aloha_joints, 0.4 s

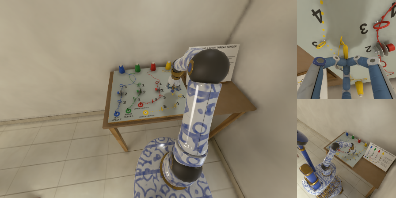R joints 13 26 4 103 -8 36 -41, 570 -108 835, 25 -10 -96, 79 60 14, 0, tips 0 -8 133, 7 4 133, -6 4 132. Torso joints 408. Base. Head -6 51. Camera 15 142 1426, 62 -7 -78, -11 -99 0
[0.233, 0.457, 0.061, 1.800, -0.137, 0.622, -0.710, 0.00, 0.000, -0.008, 0.133, 0.007, 0.004, 0.133, -0.006, 0.004, 0.132, 0.408, 0.000, 0.000, 0.000, -0.113, 0.897]

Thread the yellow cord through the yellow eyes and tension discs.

[0.380, 0.455, 0.171, 1.848, -0.120, 0.451, -0.986, 0.00, 0.000, -0.006, 0.131, 0.005, 0.000, 0.130, -0.004, 0.002, 0.130, 0.408, 0.000, 0.000, 0.000, -0.111, 0.897]
